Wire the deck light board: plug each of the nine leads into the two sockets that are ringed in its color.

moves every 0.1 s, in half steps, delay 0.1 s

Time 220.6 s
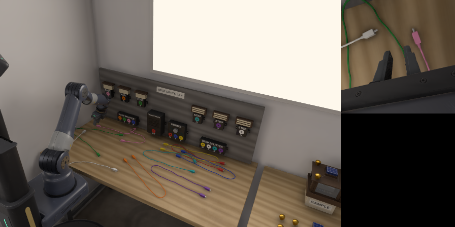C530 R374749636463591518544500590023e378651556

hold
R500498498
R497496495500504500500
R482492488502526502500
R464486480503554505504
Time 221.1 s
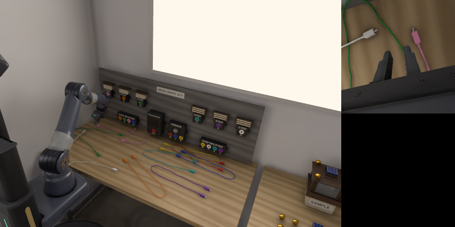C530 R373749636464591520547500588023e376648555

R451484473505576505500
R447486472505588505500
R456492476505578505500
R467498484503564503500
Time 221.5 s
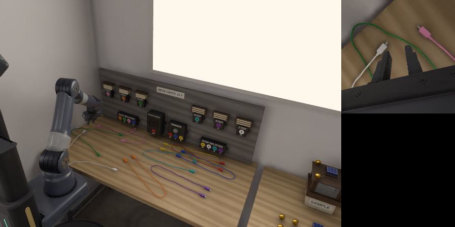C530 R362746630478589539587500549027e367638543

R474504488502556502500
R476506489502552502503
R477508491502550502500
R479508493500550500500
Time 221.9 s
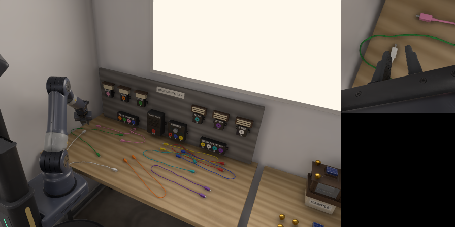C530 R357748628496589546600500509031e360637541

R481510492500550500500
R481512492502548502500
R481514492502548502500
R483514492500546500500
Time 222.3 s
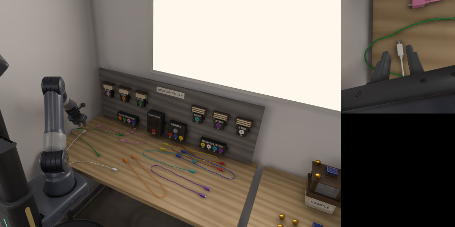C530 R352750626512588545596500473030e353638543

R491508496500532500500
R498502498
hold
hold
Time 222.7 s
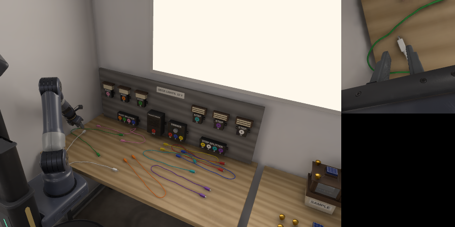C530 R350752626521588542590500456030e351640544

R507512504500492500496
R515528507500484500493
R519538508500482500500
R515540507500484500500
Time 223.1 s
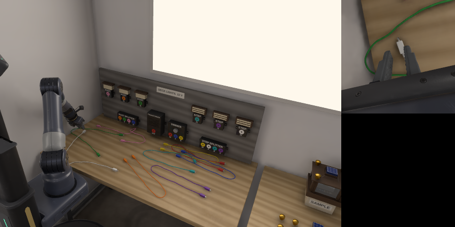C530 R352756627518588543593500463023e352642548

R509534504
R504526501
R500512498
R500502498
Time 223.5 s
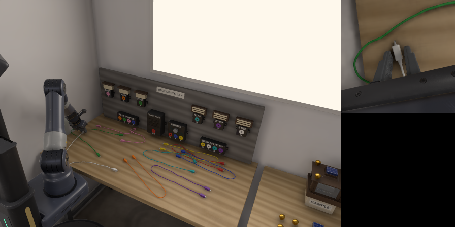C530 R354763628515588544595499468023e353645552

hold
R502498498502498500476
hold
R500498498500500500500
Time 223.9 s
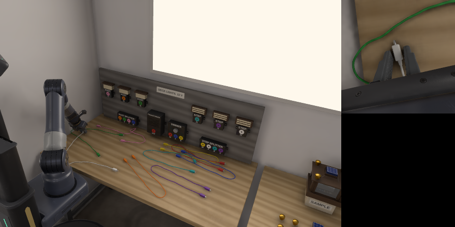C530 R354763628515588545595500469014e353645552

hold
hold
hold
R500468490500504500500
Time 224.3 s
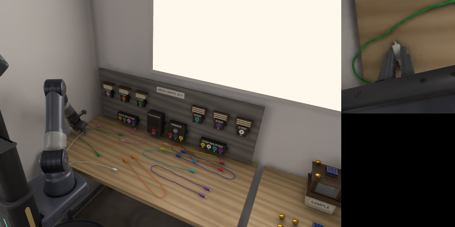C530 R354763628515588545595500469012e353645552

R498434479500508502500
R497406467500514502500
R500394455498520500500
R508392438496530501500
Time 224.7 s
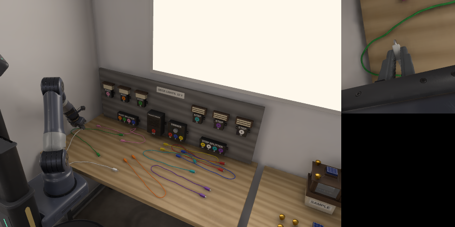C530 R353748623518588543592500461012e353635537

R516398428495538503500
R520402420495544503500
R523408413495548503500
R529418406495552503500
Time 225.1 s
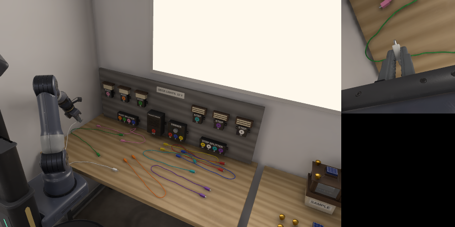C530 R356726607528590534577500436012e356626516

R536432401495556505500
R550466396495560505500
R563502393495562505500
R569528392497562505500
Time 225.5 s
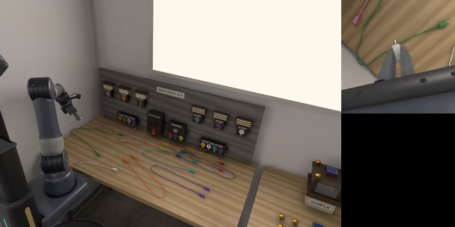C530 R365715586535592518544500410012e360623500

R570542397499560506500
R573550401499558506500
R573556410499556504500
R574568424498548500500
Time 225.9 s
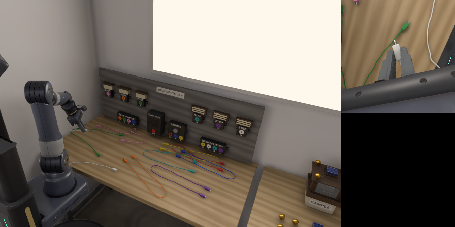C530 R380725564535594501501501400012e361623493

R577580441499540496500
R580592454497534493500
R578596464497528493500
R572596471498522491500
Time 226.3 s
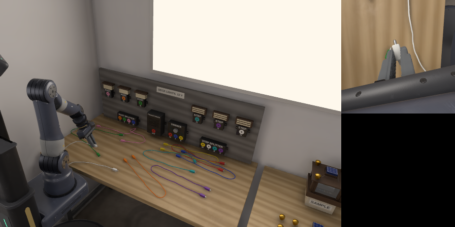C530 R396742551536593489471500404012e365624508

R565592475497516487500
R549576482496510489500
R533556489496504491512
R517530496
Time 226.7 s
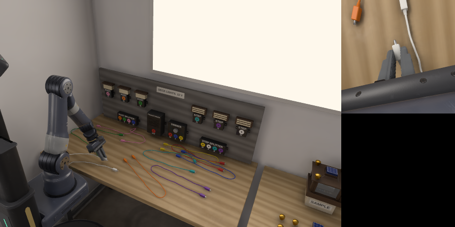C530 R408760547541589482461500408012e374631528

R506510499500500498500
hold
R498498500
R493486503
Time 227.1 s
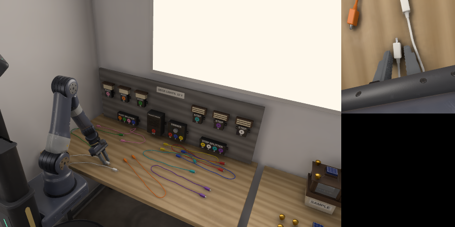C530 R410762546543588482461500408024e375632529

R487472505
R480458508
R477452509
R479454510
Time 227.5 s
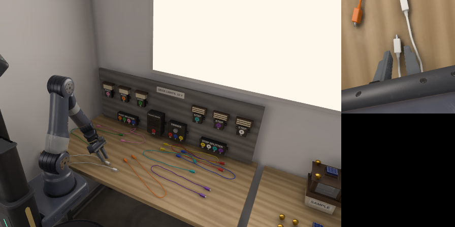C530 R406755548543588482461500408024e370628521

R482464506
R489480502
hold
hold
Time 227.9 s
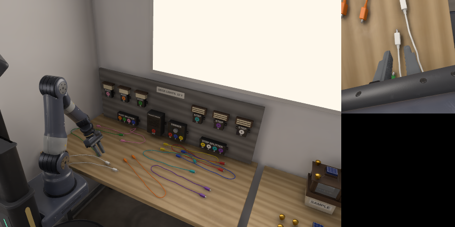C530 R403749549543588482461500408024e367626516

hold
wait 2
R502500500
hold
hold
